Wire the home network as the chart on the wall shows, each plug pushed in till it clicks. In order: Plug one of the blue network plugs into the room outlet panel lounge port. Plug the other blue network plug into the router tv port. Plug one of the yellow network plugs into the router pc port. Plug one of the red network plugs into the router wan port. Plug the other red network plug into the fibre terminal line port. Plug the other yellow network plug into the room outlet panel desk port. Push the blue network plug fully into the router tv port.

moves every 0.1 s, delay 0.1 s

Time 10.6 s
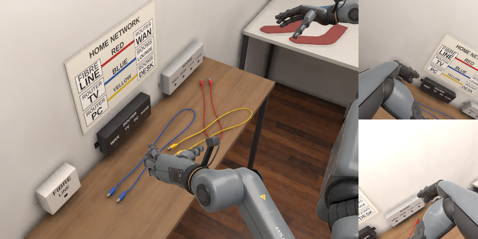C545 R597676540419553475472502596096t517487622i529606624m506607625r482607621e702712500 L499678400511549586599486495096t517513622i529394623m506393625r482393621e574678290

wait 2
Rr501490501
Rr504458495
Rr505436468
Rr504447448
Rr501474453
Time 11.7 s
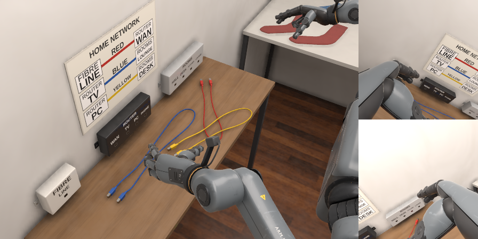C545 R597676540419553475471502596096t517487622i529606624m506607625r487540568e702712500 L499678400511549586599486495096t517513622i529394623m506393625r482393621e574678290

B514500500
B527500500
B540500500
B550500500
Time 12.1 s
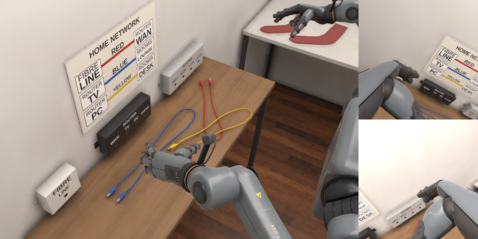C545 R591676543419553475472501596096t517487622i529606624m506607625r487540567e693713504 L493677403511549586599487495096t517513622i529394623m506393625r482393621e565678294

B557500499
B561500499
B562500499
B560500500
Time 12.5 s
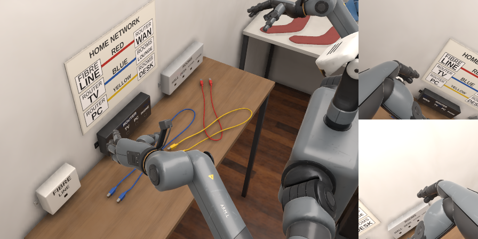C545 R568676554419553475472502596096t517487622i529606624m506607625r487540567e670712516 L469678415511549586599486495096t517513622i529394623m506393625r482393621e542678306

B555500500
B546500500
B534500500
B522500500
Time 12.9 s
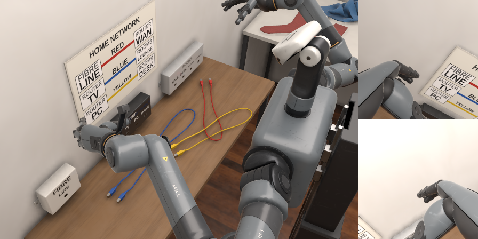C545 R547677565419553475472502596096t517487622i529606624m506607625r487540567e652712525 L449679425512549586599486495096t517513622i529394623m506393625r482393621e524678315

B509500501
B501500511
B499500529
R500499499 L501499498 B499500548
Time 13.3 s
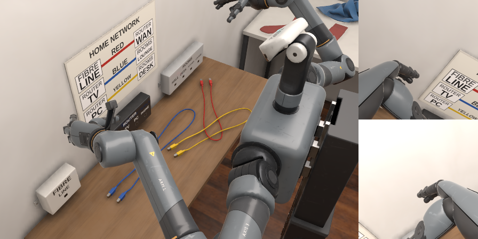C545 R543676565419553474470502595096t517487622i529606623m506607625r487540567e646713528 L447678424510549586599486496096t517513622i529394623m506393625r482393621e525678314

R496500499 B500500560
B500500562
R499500499 L500501499 B500500557
B500500545
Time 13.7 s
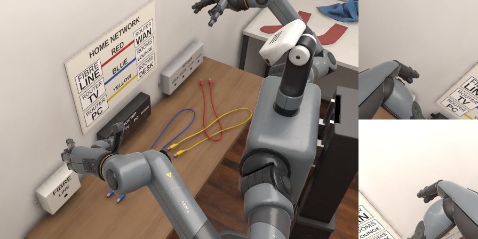C545 R518676556425553460454502589096t517487622i529606624m506607625r487540567e627712537 L449678400495549587598486514096t517513622i529394623m506393625r482393621e546679305

B500500529
hold
R501501502 L498500502
hold
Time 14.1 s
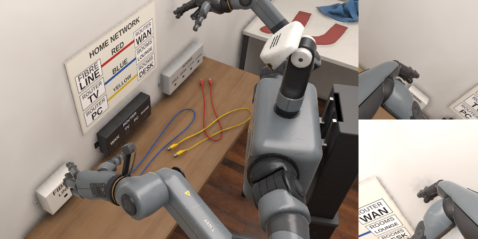C545 R509676550428553455447502585096t517487622i529606624m506607625r487540567e621712539 L452678390488549586597486521096t517513622i529394623m506393625r482393621e553679303

hold
hold
hold
hold
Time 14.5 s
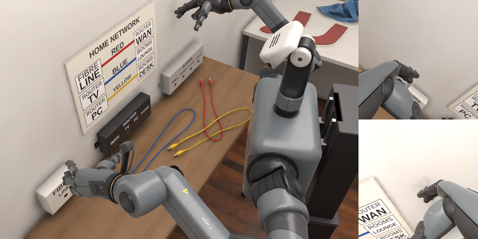C545 R510676551428553455448502585096t517487622i529606624m506607625r487540567e622713539 L451678391489549586597486520096t517513622i529394623m506393625r482393621e552678303

hold
hold
Re493507502
Re487513503
Rt500501500e486514503
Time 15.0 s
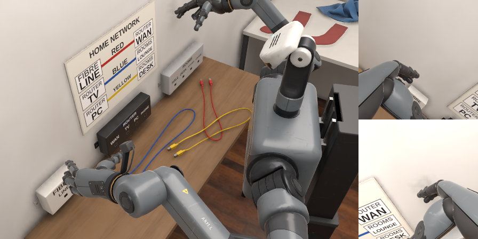C545 R510676551428553455448502585096t517487622i529606624m506607625r487540567e619715540 L451678390489549586597486520096t517513622i529394623m506393625r482393621e552678303

R495502496497499500500t500506502i499494501m500494500
R489506490493497501500t500511502i499489501m500488500e491507502
R483508483489496501500t500514502i499489501m500488500
R477510477486494501500t500511500i499488500m500488500
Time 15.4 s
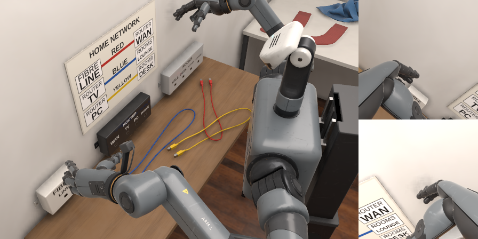C545 R507678548429549449446507584087t517495624i528597625m506599625r487540567e615719541 L451678391489549586597486520096t517513622i529394623m506393625r482393621e552678303

R472512472485493501500t500509499i499488500m500488500e484506506
R469511469486493501500t500509499i499489500m500488500e480506507
R469510465487492500500t500512500i499489500m500488500
R469509461488491499500t500513500i499488500m500488500
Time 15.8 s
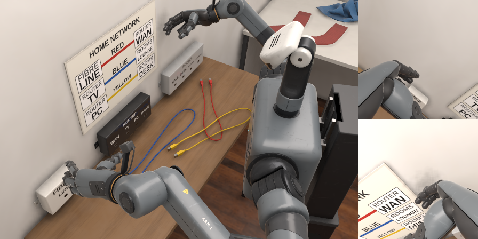C545 R495682535435536433437524574060t517507623i527584625m506584625r487540567e607720544 L451678391489549586597486520096t517513622i529394623m506393625r482393621e552678303

R470508458490491499500t500511500i499488500m500488500
R472506457492491499500t500510500i499489500m500488500
R474505456493492498500t500509500i499494500m500495500
R476504455494492498500t499500500i500499500m500499500
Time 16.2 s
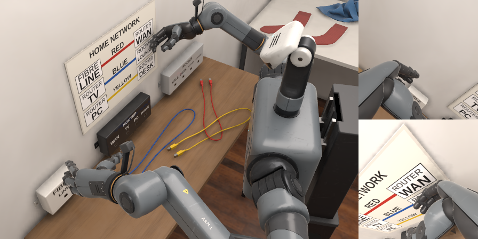C545 R483685516446527421429535561033t517521624i526570625m506570625r487540567e598716550 L451678390489549586597486521096t517513622i529394623m506393625r482393621e552678303

R478503453495491498500t500507499i500494499m500495499r500500499
R480503452496491497500t500501500i500499500m500498500r500500499
R482503451497491497500t501505499i500497499m500497499
R483502451498491497500t501512497i500495498m500495498r500500498
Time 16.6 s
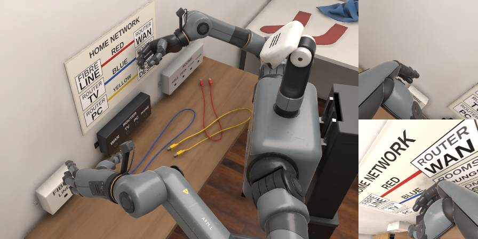C545 R474687496458523412423542548024t517525623i525566625m506567624r487540566e585707555 L451678391489549586597486521096t517513622i529394623m506393625r482393621e552678303

R486502450499491497500t500501500i500501500m500501500r500500501
R488503449500491497500r500500501
R490504449502491497500t499494502
R492504448503491497500
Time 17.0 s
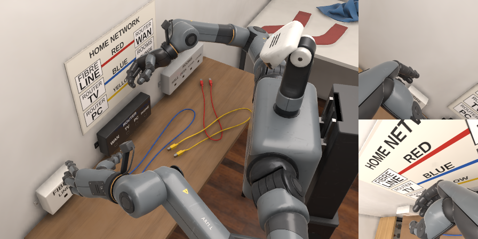C545 R468688474471524407420547537022t517528623i525566624m506567624r487540567e567699556 L451678391489549586597486521096t517513622i529394623m506393625r482393621e552678303

R495506448503492497500
R497508448504492497500
R499509449505491498500
R501511449506491498500
